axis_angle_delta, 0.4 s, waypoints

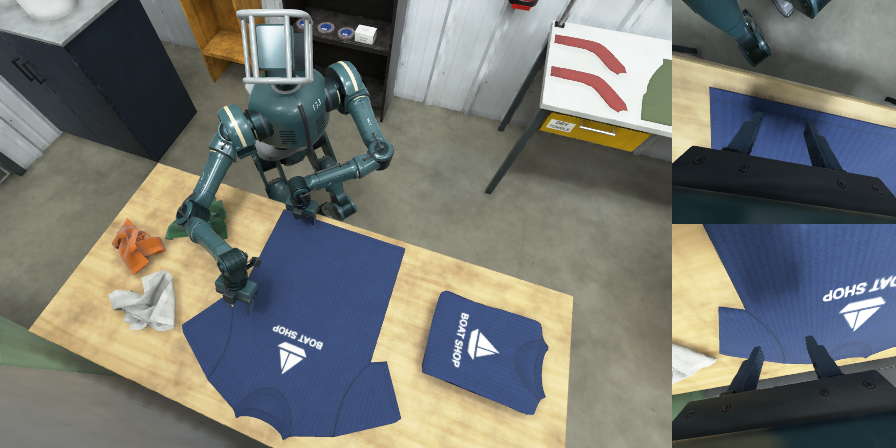R 558 -453 929, 23 -27 -94, 76 65 0, 59. L 330 -126 828, 0 0 -100, 77 64 0, 59. Base. Camera 934 -297 1936, -42 21 -88, 49 87 -3

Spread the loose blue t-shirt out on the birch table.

right position: 0.0 0.0 0.0; rotation: -0.77 0.45 -0.45 0.1
left position: 0.0 0.0 -1.3
base: 0.0 0.0 0.0
